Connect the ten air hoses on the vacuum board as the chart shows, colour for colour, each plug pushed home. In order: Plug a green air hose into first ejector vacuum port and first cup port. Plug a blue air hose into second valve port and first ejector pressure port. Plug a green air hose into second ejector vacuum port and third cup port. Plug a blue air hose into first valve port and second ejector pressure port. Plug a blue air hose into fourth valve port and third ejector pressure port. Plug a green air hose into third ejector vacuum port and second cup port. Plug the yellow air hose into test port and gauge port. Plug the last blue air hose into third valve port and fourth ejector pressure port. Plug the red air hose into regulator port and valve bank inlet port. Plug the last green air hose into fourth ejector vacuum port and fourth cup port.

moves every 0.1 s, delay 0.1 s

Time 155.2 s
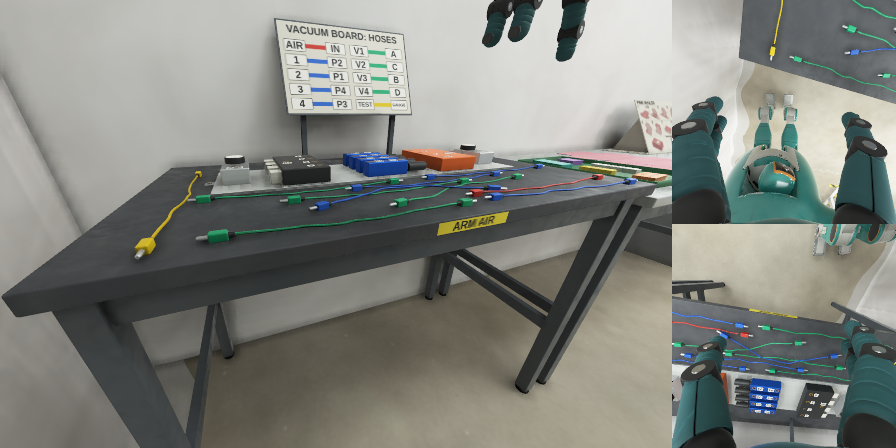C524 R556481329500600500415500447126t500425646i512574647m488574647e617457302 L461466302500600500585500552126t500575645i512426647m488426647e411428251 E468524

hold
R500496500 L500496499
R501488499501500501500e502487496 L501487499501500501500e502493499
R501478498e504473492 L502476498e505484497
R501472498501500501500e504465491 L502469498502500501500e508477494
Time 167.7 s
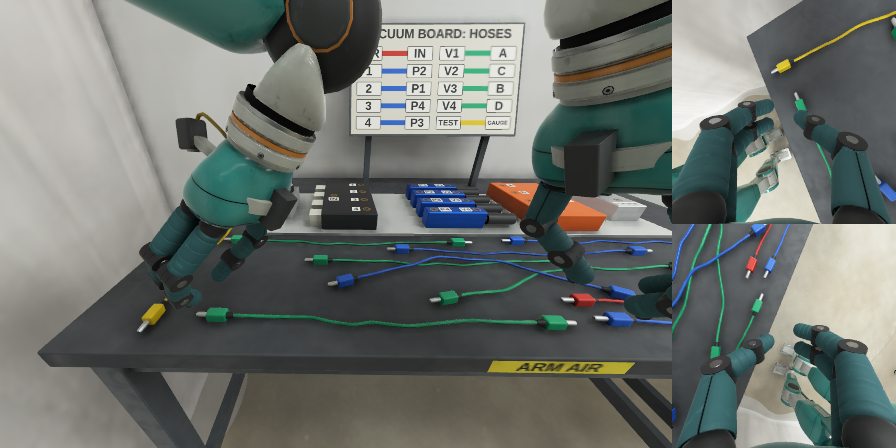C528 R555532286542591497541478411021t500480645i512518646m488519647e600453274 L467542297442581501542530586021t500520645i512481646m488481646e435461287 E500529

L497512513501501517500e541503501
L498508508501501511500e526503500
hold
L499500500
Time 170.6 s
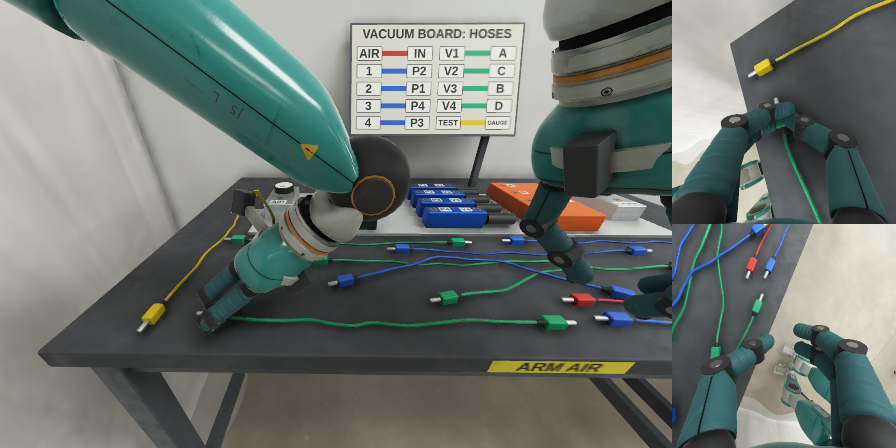C528 R556532287543590497540478411021t500480645i512518646m488519647e599454275 L466558300430571504540535585000t500506642i512503641m488486646e448471287 E500529

R507511513499501491500 L503486501499500485500t500483491i500509495m500524489
R508513513500500490500 L503490500499500482500t500489495i500505498m500519492
R508512513500500490500 L504491500499500482500t500494498i500501500m500515494
R507513512500501491500e483507508 L504491500498500482500
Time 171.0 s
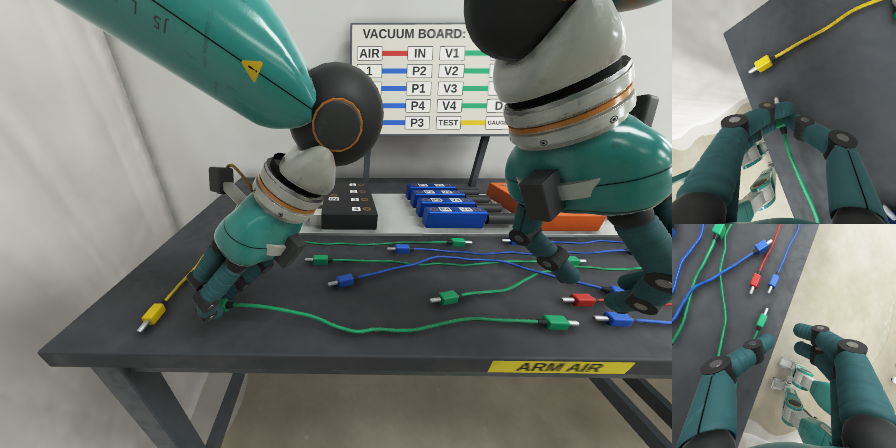C528 R559536292555584496536472411021t500480645i512518646m488519647e594457278 L467552300446584503547527584000t500507642i512502642m488486646e436463288 E500529

R507514512500501491500 L503492500498500482500t500491496i500503499
R507518513500500490500 L503492500498500482500
R508522513499500490500e477511509 L503491500498500482500
R506517509500501493500e480504507 L502493501499500487500
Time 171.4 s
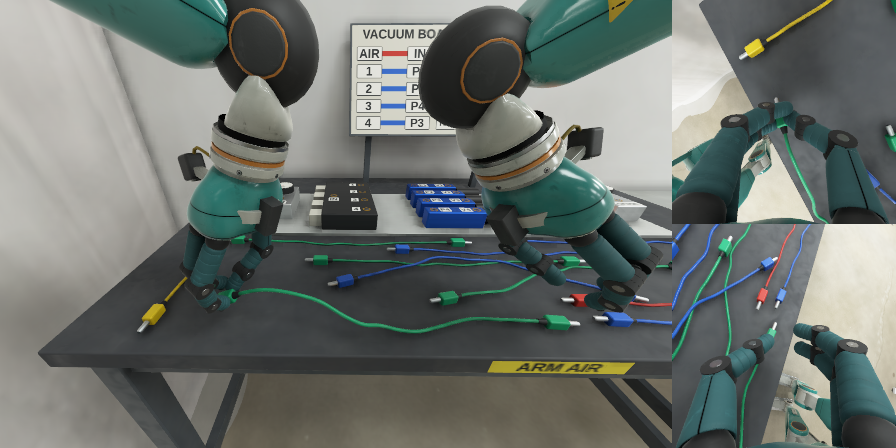C528 R563544298567574494530466411021t500480645i512518646m488519647e584463283 L470549300474596500553514584000t500508643i512501643m488486646e418460284 E500529

R502507505e490499503
hold
L501500499
hold
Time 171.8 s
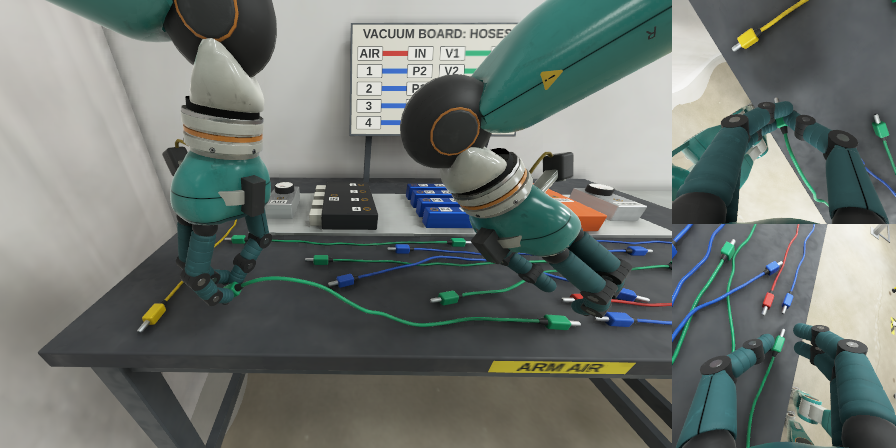C528 R564547300570571494527465410021t500480645i512518646m488519647e581463284 L471547301481598500554510584000t500508643i512501643m488486646e415459283 E500529

hold
hold
R501511499500499500500
R502521498
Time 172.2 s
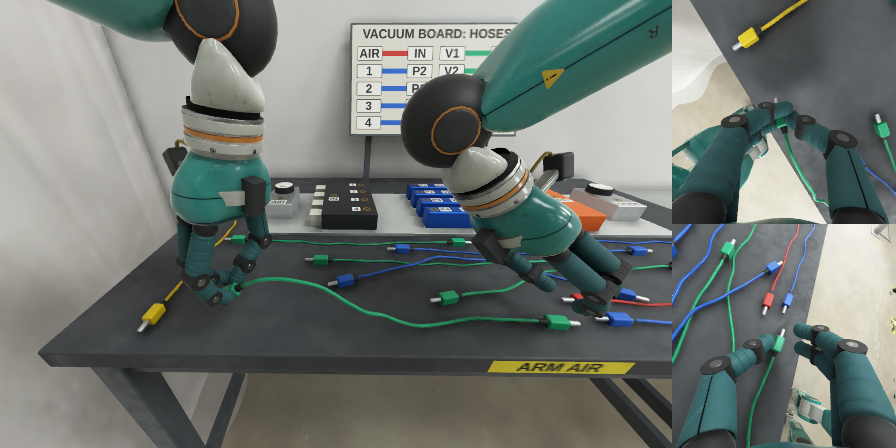C528 R564548300570571494528465410021t500480645i512518646m488519647e581464284 L471547300481598500554510584000t500508643i512501643m488486646e415459283 E500529

R501523498
R500518500t500504500i500497500m500495500
R500511500i500496500
R500505500t500505500i500496500m500495500
